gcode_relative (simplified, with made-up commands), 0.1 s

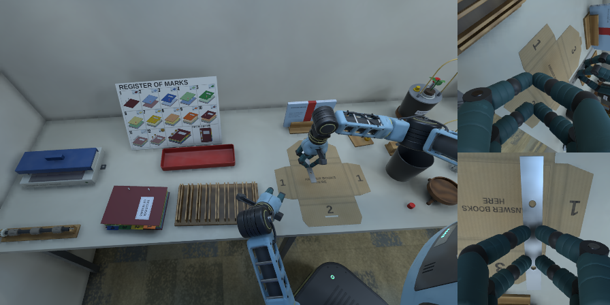R 503 -154 128, 0 0 -100, 61 79 1, 3, tips 18 -10 129, 19 9 129, -19 9 129, -19 -10 130. L 478 77 168, 18 -66 -73, 20 -70 69, 0, tips 19 5 130, 19 -8 131, -19 -7 131, -19 7 130. Base. Camera 314 398 909, 44 -38 -81, -69 -73 -3

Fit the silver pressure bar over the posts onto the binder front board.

T1 G91 G1 X0.0 Y0.0 Z0.0 A0.0 B0.0 C0.0 S0.0
M100 (base) 8.0 17.8 -0.4
